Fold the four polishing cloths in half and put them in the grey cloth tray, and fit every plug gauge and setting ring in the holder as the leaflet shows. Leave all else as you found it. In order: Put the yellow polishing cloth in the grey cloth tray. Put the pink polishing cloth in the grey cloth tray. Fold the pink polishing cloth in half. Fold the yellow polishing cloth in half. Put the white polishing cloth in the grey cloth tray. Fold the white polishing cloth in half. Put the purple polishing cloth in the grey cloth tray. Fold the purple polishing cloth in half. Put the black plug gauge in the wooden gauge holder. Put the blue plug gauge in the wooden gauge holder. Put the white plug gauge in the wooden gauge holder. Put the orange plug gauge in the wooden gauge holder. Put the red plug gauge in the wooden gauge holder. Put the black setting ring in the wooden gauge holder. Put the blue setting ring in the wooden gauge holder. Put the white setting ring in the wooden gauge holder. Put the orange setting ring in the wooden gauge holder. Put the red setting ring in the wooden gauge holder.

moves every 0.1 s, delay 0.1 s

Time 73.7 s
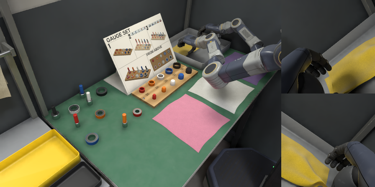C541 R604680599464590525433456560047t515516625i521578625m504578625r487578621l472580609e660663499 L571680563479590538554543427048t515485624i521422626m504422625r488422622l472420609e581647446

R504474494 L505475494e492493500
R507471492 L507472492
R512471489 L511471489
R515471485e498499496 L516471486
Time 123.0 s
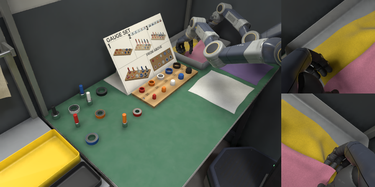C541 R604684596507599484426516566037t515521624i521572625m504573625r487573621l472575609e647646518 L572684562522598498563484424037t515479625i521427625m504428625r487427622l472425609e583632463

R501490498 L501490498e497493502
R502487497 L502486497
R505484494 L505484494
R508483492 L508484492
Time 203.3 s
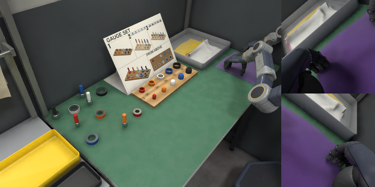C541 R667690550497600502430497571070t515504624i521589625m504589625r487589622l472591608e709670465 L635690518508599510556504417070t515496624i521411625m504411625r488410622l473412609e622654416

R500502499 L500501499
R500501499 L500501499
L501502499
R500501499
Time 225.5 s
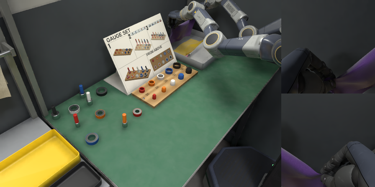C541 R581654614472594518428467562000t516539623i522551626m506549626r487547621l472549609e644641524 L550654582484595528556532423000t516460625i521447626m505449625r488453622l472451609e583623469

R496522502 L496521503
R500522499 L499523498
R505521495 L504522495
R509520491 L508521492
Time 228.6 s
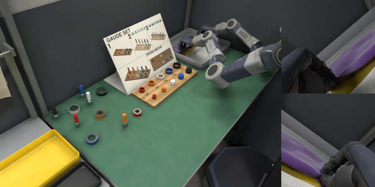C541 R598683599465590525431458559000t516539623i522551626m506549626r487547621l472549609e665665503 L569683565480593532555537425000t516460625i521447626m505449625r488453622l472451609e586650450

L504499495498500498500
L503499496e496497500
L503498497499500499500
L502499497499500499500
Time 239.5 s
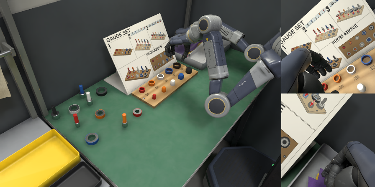C541 R556679565480598506417480552000t521545580i517548625m506543574r490540566l478539560e645652501 L542642476493600507573510432040t515481624i521426625m504425625r487425622l473423609e576653407

R499503498
L501499499499500500500
hold
hold
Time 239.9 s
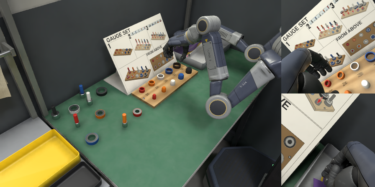C541 R554680565480598507417480552000t521545580i517548625m506543574r490540566l478539560e645652500 L541641474494600506574509433040t515481624i521426625m504425625r487425622l473423609e575653406

hold
R502499501
R503499502 L502499501
hold
hold
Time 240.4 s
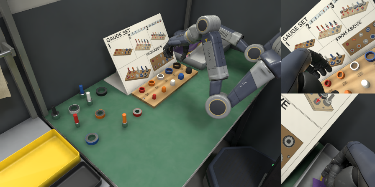C541 R555680565480598507417480552000t521545580i517548625m506543574r490540566l478539560e645652501 L541641474494600506574509433040t515481624i521426625m504425625r487425622l473423609e575653407

hold
R501501500
R501504500
R502508500
R502510500
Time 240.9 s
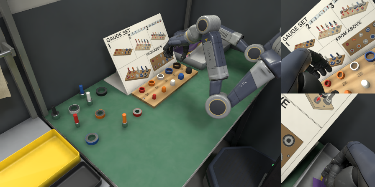C541 R555681565480598507417480552000t521545580i517548625m506543574r490540566l478539560e646652501 L541641474494600506574509433040t515481624i521426625m504425625r487425622l473423609e575653407

R502510500
R503510500
R503510500
R502509500500500501500
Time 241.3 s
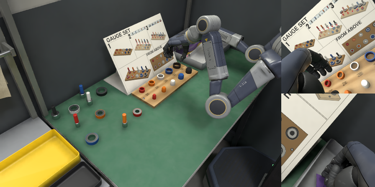C541 R555686565480598507417480552000t521545580i517548625m506543574r490540566l478539560e647654501 L541641474494600506574509433040t515481624i521426625m504425625r487425622l473423609e575653407

R501508500
R501506500
hold
R502500500
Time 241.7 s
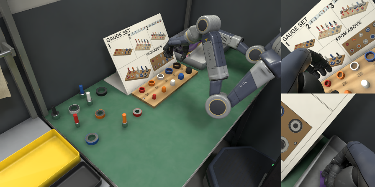C541 R555689565479598507417479552000t521545580i517548625m506543574r490540566l478539560e648654501 L541641474494600506574509433040t515481624i521426625m504425625r487425622l473423609e575653407

hold
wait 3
R502501500
hold
R502501500
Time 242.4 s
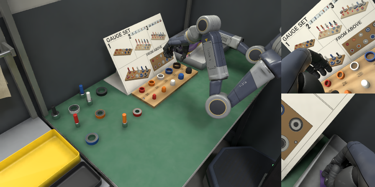C541 R555690565479598507417479552000t521545580i517548625m506543574r490540566l478539560e648655501 L541641474494600506574509433040t515481624i521426625m504425625r487425622l473423609e575653407

R502501500
hold
R501501500
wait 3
R501501500
R500501501
R499501502
R498501503
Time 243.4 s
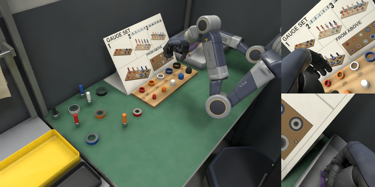C541 R555690566479598507417479552000t521545580i518546624m506543574r490540566l478539560e648654501 L541641474494600506574509433040t515481624i521426625m504425625r487425622l473423609e575653407

R497501504i499502501
R496501505i499504501
R495501505
R495501505
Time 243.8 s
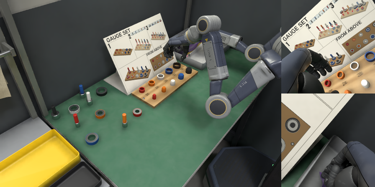C541 R553690567479598507417479552000t521544580i518545623m506543574r490540566l478539560e646652503 L541641474494600506574509433040t515481624i521426625m504425625r487425622l473423609e575653407

R495501504i499504501
R496501504i498507502
R496501504i498508502
R495501505
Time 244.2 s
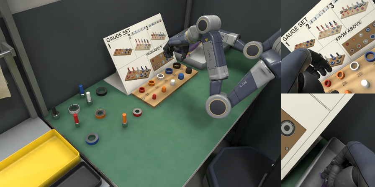C541 R551690569479598506417479552000t521544580i518545623m506543574r490540566l478539560e644650505 L541641474494600506574509433040t515481624i521426625m504425625r487425622l473423609e575653407

R495501505i499506502
R496500505
R497500504
R497501504500501500500i499506502
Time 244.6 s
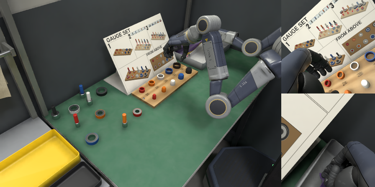C541 R549690571480598507417479552000t521544580i517548625m506543574r490540566l478539560e642647508 L541641474494600506574509433040t515481624i521426625m504425625r487425622l473423609e575653407

R498500503
R499500502
hold
Ri499503501
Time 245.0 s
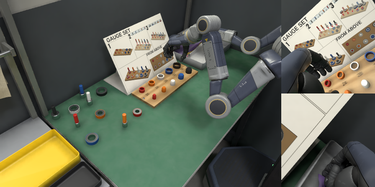C541 R547690572480598507418479553000t521544580i517550625m506543574r490540566l478539560e642646509 L541641474494600506574509433040t515481624i521426625m504425625r487425622l473423609e575653407

Ri499502500
hold
R501499500
R501495500i500499500
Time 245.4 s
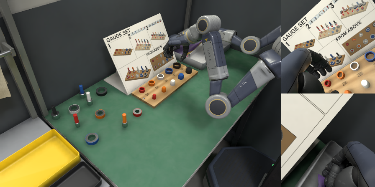C541 R547690572480598507418479553000t521544580i517551625m506543574r490540566l478539560e642646509 L541641474494600506574509433040t515481624i521426625m504425625r487425622l473423609e575653407

R502491500500499500500
R504485499
R507482499i500497499
R511483499
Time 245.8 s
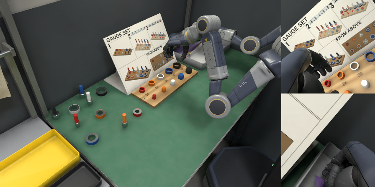C541 R548687572480598507417479552000t521544580i517551625m506543574r490540566l478539560e642646508 L541641474494600506574509433040t515481624i521426625m504425625r487425622l473423609e575653407

R514484499i500498499
R516485499i500499500
R516487499i500499500
R513489499
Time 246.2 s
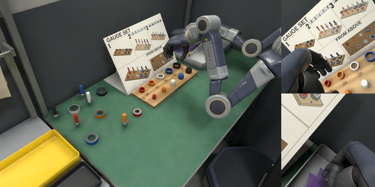C541 R553680572480598507417479552000t521544580i517548624m506543574r490540566l478539560e643649506 L541641474494600506574509433040t515481624i521426625m504425625r487425622l473423609e575653407

R510492499
R506495500
hold
R501499500
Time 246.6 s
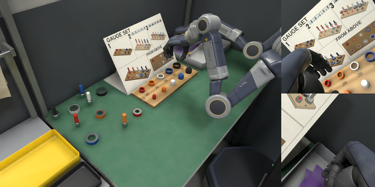C541 R557677572480598507417479552000t521544580i517548624m506543574r490540566l478539560e645651505 L541641474494600506574509433040t515481624i521426625m504425625r487425622l473423609e575653407

hold
hold
R500500501
R498502503501500501500
R495504506501500502500
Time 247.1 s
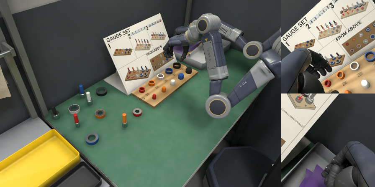C541 R556677572480598507417479552000t521544580i517548624m506543574r490540566l478539560e645650505 L541641474494600506574509433040t515481624i521426625m504425625r487425622l473423609e575653407

R493504508501500502500
R491505509502500502500
R490507509502500503500
R490507509502500503500
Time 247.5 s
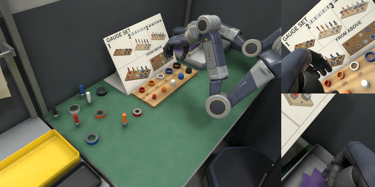C541 R553679575477597509418476551000t521544580i517548624m506543574r490540566l478539560e644649507 L541641474494600506574509433040t515481624i521426625m504425625r487425622l473423609e575653407

R491507510502500503500
R492511508501500503500
R495513505
R498514502501500501500
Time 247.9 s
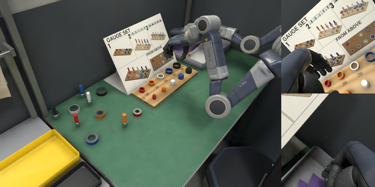C541 R548684580473596510419472551000t521544580i517548624m506543574r490540566l478539560e642646512 L541641474494600506574509433040t515481624i521426625m504425625r487425622l473423609e575653407

R501512500
R502510500
R502507500
hold
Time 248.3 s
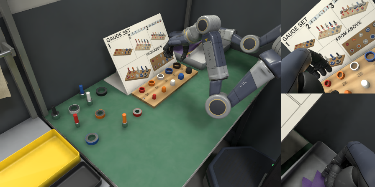C541 R547689580473596511419471551000t521544580i517548624m506543574r490540566l478539560e643646512 L541641474494600506574509433040t515481624i521426625m504425625r487425622l473423609e575653407

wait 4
R501499499
hold
hold
hold
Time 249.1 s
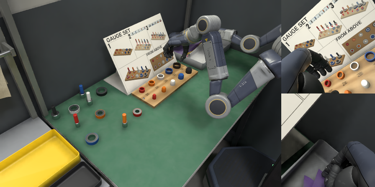C541 R547690580473596511419471551000t521544580i517548624m506543574r490540566l478539560e643646512 L541641474494600506574509433040t515481624i521426625m504425625r487425622l473423609e575653407

hold
R502501500
hold
R502502500
R501502500
R502503499i500501500
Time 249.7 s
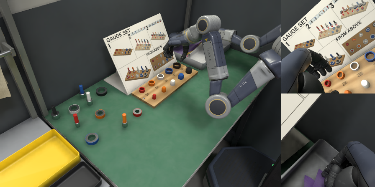C541 R547690580473595511419471551000t521544580i517547624m506543574r490540566l478539560e643646513 L541641474494600506574509433040t515481624i521426625m504425625r487425622l473423609e575653407

R502503499
hold
hold
Ri499503501
hold
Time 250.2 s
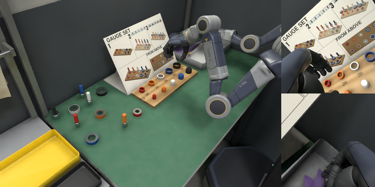C541 R547690580472595512419470551000t521544580i517546624m506543574r490540566l478539560e643646512 L541641474494600506574509433040t515481624i521426625m504425625r487425622l473423609e575653407

hold
R503503498
R503503497
R503503496i500502501
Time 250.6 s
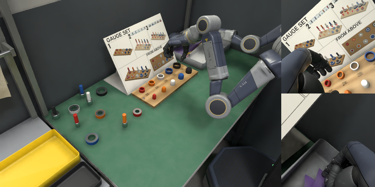C541 R547690580472595512419470551000t521544580i517548625m506543574r490540566l478539560e643646512 L541641474494600506574509433040t515481624i521426625m504425625r487425622l473423609e575653407

R504503494
R505503493499500500500
R505503492i500498499
R504503492i500496499
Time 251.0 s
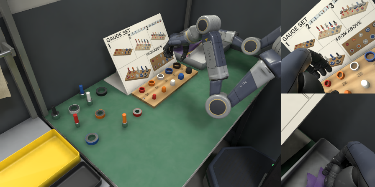C541 R549690578472595512419470551000t521544580i516554626m506543574r490540566l478539560e645649510 L541641474494600506574509433040t515481624i521426625m504425625r487425622l473423609e575653407

R504503492i501494498
R505503493i501492497
R505503493499500499500i501492498
R505503492i501492498
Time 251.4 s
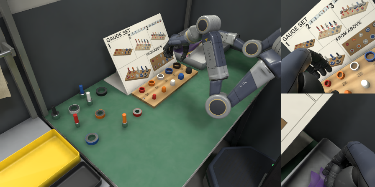C541 R550690576472595512419470551000t521544580i516552626m506543574r490540566l478539560e646651508 L541641474494600506574509433040t515481624i521426625m504425625r487425622l473423609e575653407

R505503492i501492498
R505504493i501492497
R504504494i501493498
R504504495
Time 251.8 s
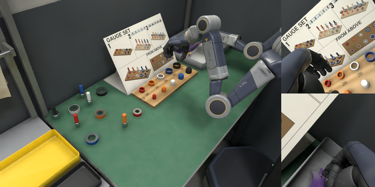C541 R551690573472595512419470551000t521544580i517550625m506543574r490540566l478539560e647652506 L541641474494600506574509433040t515481624i521426625m504425625r487425622l473423609e575653407

Ri501492497
hold
R502504497
Ri501492497
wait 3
Ri501493497
hold
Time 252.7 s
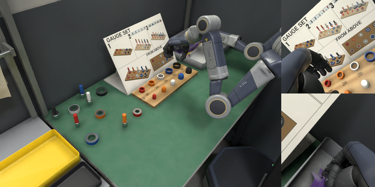C541 R551690573472595512419470551000t521544580i517547624m506543574r490540566l478539560e647653506 L541641474494600506574509433040t515481624i521426625m504425625r487425622l473423609e575653407

hold
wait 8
R502497499i501493497
R503493498i501492497
R503485498i501493497
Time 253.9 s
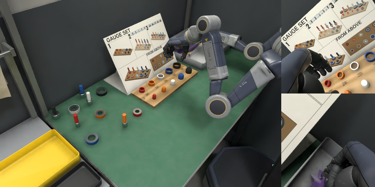C541 R551690573473596511419471551000t521544580i518542622m506543574r490540566l478539560e647653506 L541641474494600506574509433040t515481624i521426625m504425625r487425622l473423609e575653407

R505479498499500499500i500502501
R511475498499500498500i499503501
R517474498499501498500i499506503
R520475497499501498500i499505502
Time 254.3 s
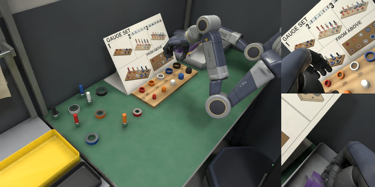C541 R556679572475596510419473552000t521544580i518544623m506543574r490540566l478539560e647653504 L541641474494600506574509433040t515481624i521426625m504425625r487425622l473423609e575653407

R521475497499502498500
R523476497499502498500
R524479497499502497500
R526482496500502497500
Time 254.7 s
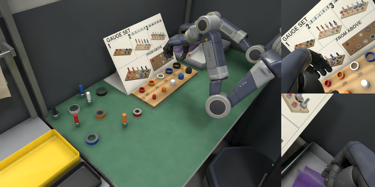C541 R564670571477597510420476554000t521544580i517547624m506543574r490540566l478539560e649655502 L541641474494600506574509433040t515481624i521426625m504425625r487425622l473423609e575653407

R527483496500502497500
R529485496499503497500
R530487496499503497500
R530489496499503497500
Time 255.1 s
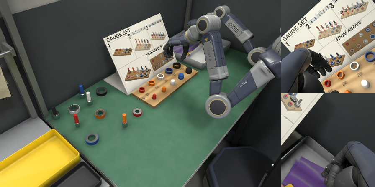C541 R577663569482598510421480558000t521544580i517548624m506543574r490540566l478539560e652658500 L541641474494600506574509433040t515481624i521426625m504425625r487425622l473423609e575653407

R530489496499503498500e503503495
R527490496499502498500
R523492496499502497500
R518493498
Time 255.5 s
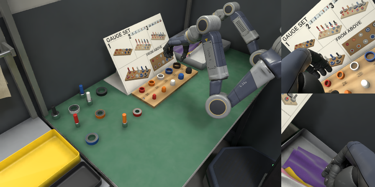C541 R588659567485598510423482561000t521544580i517548624m506543574r490540566l478539560e654659498 L541641474494600506574509433040t515481624i521426625m504425625r487425622l473423609e575653407

R513495499500501499500
R507498499
hold
hold
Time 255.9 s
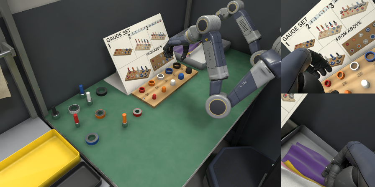C541 R592658566487599510423484562000t521544580i517548624m506543574r490540566l478539560e655660498 L541641474494600506574509433040t515481624i521426625m504425625r487425622l473423609e575653407

R501499500
hold
B499505496
B497514490
B496524482
B495533475
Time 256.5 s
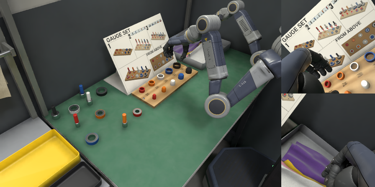C541 R593658566487599510424484563000t521544580i517548624m506543574r490540566l478539560e654660496 L541641475493600506573509432040t515481624i521426625m504425625r487425622l473423609e573653406

B493541469
B492548464
B492554459
B491559455
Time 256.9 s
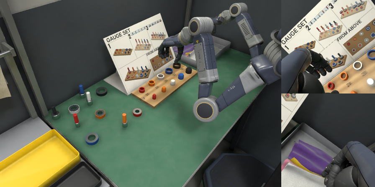C541 R595657557488599511431484571000t521544580i517548624m506543574r490540566l478539560e648660479 L534641472494600507565509425040t515481624i521426625m504425625r487425622l473423609e557653399

B491562453
B491563452
B491563452
B491562453
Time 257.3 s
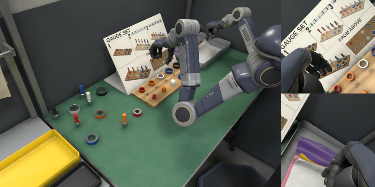C541 R597657546490599513441484579000t521544580i517548624m506543574r490540566l478539560e640660465 L525641469495600508555509417040t515481624i521426625m504425625r487425622l473423609e541653396

B491559455
B492554459
B493548464
B494541469
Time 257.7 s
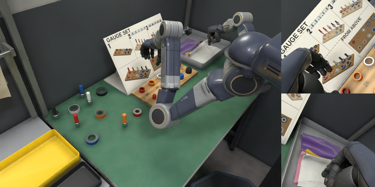C541 R596657533492599514453484587000t521544580i517548624m506543574r490540566l478539560e627660446 L514641468497600508542509410040t515481624i521426625m504425625r487425622l473423609e518653393

B494532475
B496523482
B497514489
hold
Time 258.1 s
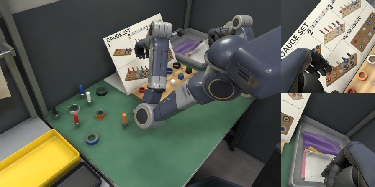C541 R596657528493599515459484590000t521544580i517548624m506543574r490540566l478539560e621660439 L509641469497600509536509407040t515481624i521426625m504425625r487425622l473423609e509653393

hold
hold
hold
hold
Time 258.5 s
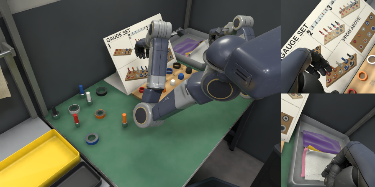C541 R597658528493599515460484590000t521544580i517548624m506543574r490540566l478539560e621660439 L510641469497600508535509407040t515481624i521426625m504425625r487425622l473423609e509653393

hold
hold
hold
hold
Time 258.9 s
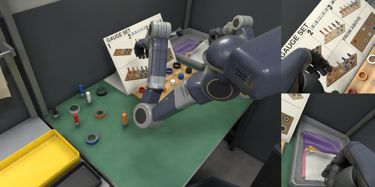C541 R596657528493599515460484590000t521544580i517548624m506543574r490540566l478539560e621660439 L509641469497600508535509407040t515481624i521426625m504425625r487425622l473423609e509653393

Lt500502500i500497500
Lt500509502i501488502m500494501r501509496l500503500
Lt500521501i502477501m501482501r501527482l503518495
Lt500526499i502477499m502473500r502534462l506534478
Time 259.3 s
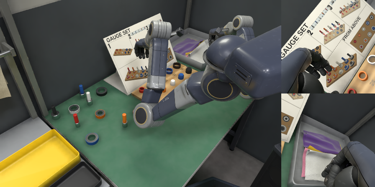C541 R596657528493599515460484590000t521544580i517548624m506543574r490540566l478539560e621660439 L509641469497600508535509407045t515483625i521422626m504424626r487427621l473424609e509653393

Lt500523497i502481497m502475499r502523455l506534457
Lr502509467l503518460
Ll501504476
Lt500501500l500499491
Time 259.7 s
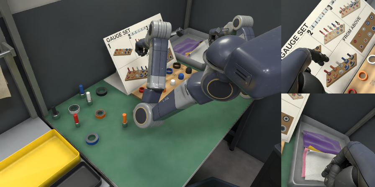C541 R596657528493599515460484590000t521544580i517548624m506543574r490540566l478539560e621660439 L509641469497600508535509407096t515512623i524395624m506395626r490460572l479462566e509653393

Lt500498501i500503501m500501500r500500495l500499495
R505498497 L497500496500499500500t500490502i500512501m500510500
R510497495 L491500492500497500500t500488501i500514501m500512500
R517496493499501500500 L482501486500494500500t500487501i500511500m500512500
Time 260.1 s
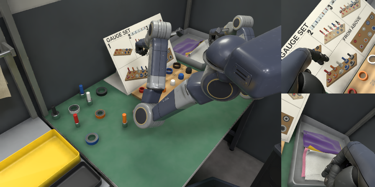C541 R597657527493599515460484590000t521544580i517548624m506543574r490540566l478539560e622660439 L508641468497600508537509407090t515507624i524403626m506400625r490460567l478461559e509653392

R523494490499502500500 L475501481501492501500t500490500i500510500m500512500
R529493487499502499500 L468502477501490501500t500489500i500511500m500512500
R533492485498502499500 L463502473500488501500t500489500i500511500m500512500
R535492485498502499500 L461503472500487500500t500490500i500510500m500512500
